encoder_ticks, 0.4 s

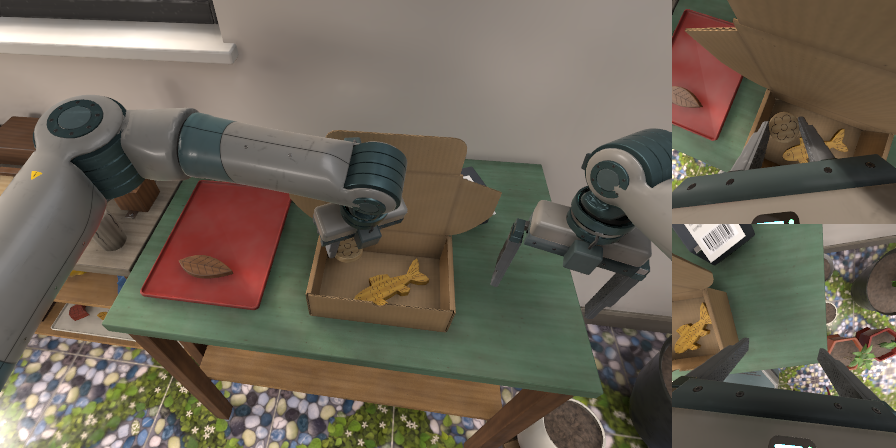R joints 94 36 -85 85 93 -98 49, 682 -240 118, 0 0 -100, 0 -100 0, 128. L joints 100 18 -98 96 82 -95 122, 658 83 98, 24 25 -94, 71 -71 -1, 53. Torso joints 548. Camera 275 -91 665, 57 29 -77, 42 -91 -3
3123,2463,1078,3014,3104,937,2603,128,3185,2251,937,3135,2980,963,3431,53,548

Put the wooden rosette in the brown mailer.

3123,2463,1078,3015,3104,937,2603,128,3117,2234,908,3123,2916,1003,3469,42,548
